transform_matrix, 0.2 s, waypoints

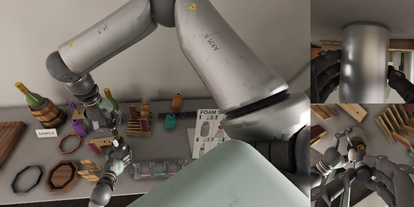R 467 -23 292, -11 -11 -99, 38 -92 6, 21, tips 0 -18 144, 23 11 145, 0 20 147, -23 12 145. L 448 -18 66, 73 -56 -40, 61 79 1, 67, tips 0 45 145, 23 -39 146, 0 -39 146, -23 -37 146. Base. Head -30 50. Camera 121 -38 785, 55 -32 -77, -50 -87 0
right matrix: 0.917 0.382 -0.110 0.467 0.371 -0.922 -0.110 -0.023 -0.144 0.060 -0.988 0.292; gripper: 0.021; thumb: 0.000 -0.018 0.144; index: 0.023 0.011 0.145; middle: 0.000 0.020 0.147; ring: -0.023 0.012 0.145
left matrix: -0.315 0.608 0.729 0.448 0.248 0.794 -0.555 -0.018 -0.916 0.006 -0.401 0.066; gripper: 0.067; thumb: 0.000 0.045 0.145; index: 0.023 -0.039 0.146; middle: 0.000 -0.039 0.146; ring: -0.023 -0.037 0.146
base: 0.000 0.000 0.000
head: -0.524 0.872

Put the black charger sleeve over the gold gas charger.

right matrix: 0.918 0.382 -0.109 0.467 0.371 -0.922 -0.109 -0.023 -0.142 0.060 -0.988 0.277; gripper: 0.006; thumb: 0.000 -0.012 0.142; middle: 0.000 0.009 0.144
left matrix: -0.310 0.609 0.730 0.447 0.249 0.793 -0.556 -0.018 -0.917 0.009 -0.398 0.065; gripper: 0.052; thumb: 0.000 0.014 0.140; index: 0.023 -0.021 0.143; middle: 0.000 -0.022 0.144; ring: -0.023 -0.021 0.142
